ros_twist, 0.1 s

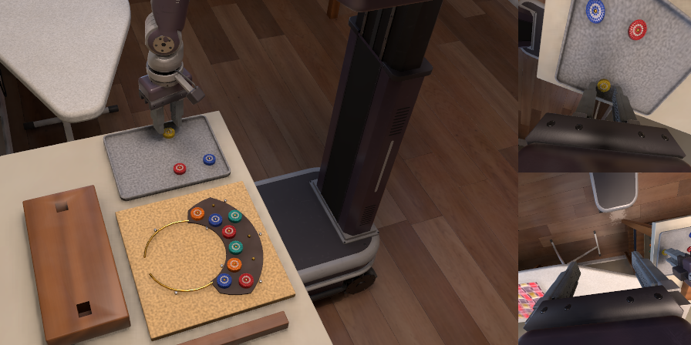R 318 -146 234, 0 0 -100, 0 100 0, 94. L 435 100 41, 1 0 -100, 97 25 1, 31. Base. Camera 639 991 924, -29 -60 -75, -93 36 7

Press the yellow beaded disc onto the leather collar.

right_twist: {linear: {x: 0.000, y: 0.000, z: 0.000}, angular: {x: 0.00, y: 0.00, z: 0.00}}
right_gripper: {position: 0.094}
left_twist: {linear: {x: -0.003, y: -0.005, z: -0.024}, angular: {x: 0.00, y: 0.00, z: 0.00}}
left_gripper: {position: 0.031}
cmd_vel: {linear: {x: 0.000, y: 0.000}, angular: {z: 0.00}}
